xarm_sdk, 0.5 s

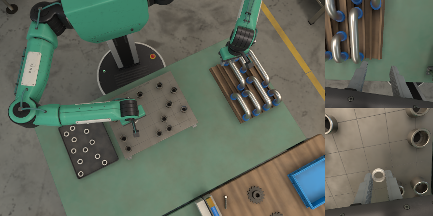R 536 -47 973, -1 -2 -100, 14 -99 1, 24. L 435 442 1077, 0 0 -100, 0 -100 0, 42. Base. Camera 784 20 2081, -23 7 -97, 32 95 -1
right.set_servo_cartesian([535.8, -47.2, 973.2, 179.2, 0.5, 8.0])
right.set_gripper_position(188)
left.set_servo_cartesian([434.5, 442.0, 1077.0, 179.9, 0.2, -0.1])
left.set_gripper_position(324)
base.move(0.0, 0.0, 0.0)

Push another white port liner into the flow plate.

right.set_servo_cartesian([490.0, 70.4, 973.8, 179.5, 0.5, 8.0])
right.set_gripper_position(143)
left.set_servo_cartesian([434.7, 442.1, 1076.7, 179.9, 0.2, -0.1])
